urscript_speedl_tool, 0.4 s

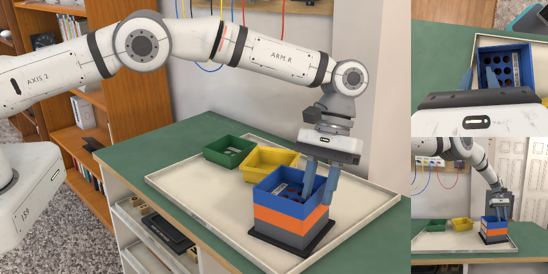R 173 431 645, -29 89 -35, -77 0 64, 30. Camera 537, -4 41 91, 100 9 0

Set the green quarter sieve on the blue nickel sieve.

speedl(in_tool([0.039, 0.094, -0.117, 0.17, 0.06, -0.28]), a=5)
rq_move(185)
